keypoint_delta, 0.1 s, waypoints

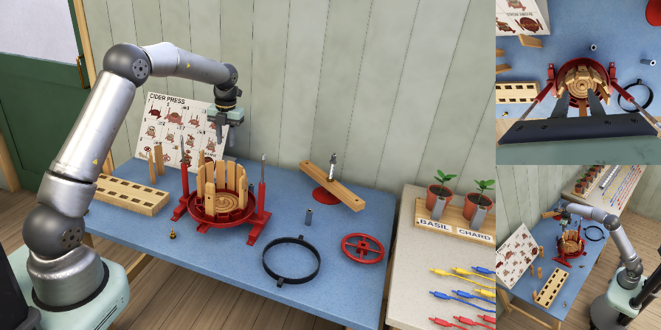R -62 561 1098, 0 100 0, 94 0 -34, 34. Base. Camera 832, 1 51 86, 100 -2 0

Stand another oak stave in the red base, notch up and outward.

R470507551499500498500500501 B500501500
